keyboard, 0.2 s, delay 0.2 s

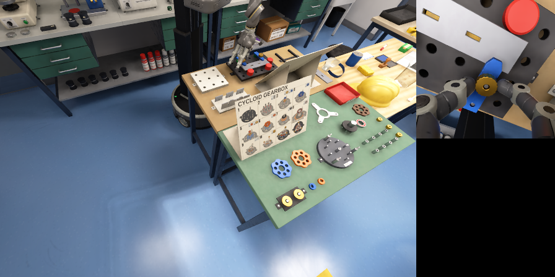R 266 687 1083, 0 100 0, -64 0 -77, 29, tips 0 -26 176, 30 120 161, 0 26 178, -30 122 160. Base. Camera 1588, 3 84 54, 100 -4 0

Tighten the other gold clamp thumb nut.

> e8 x18 thumb 0 6 -3 index 0 -6 5 middle 0 -6 -5 ring 0 -6 5
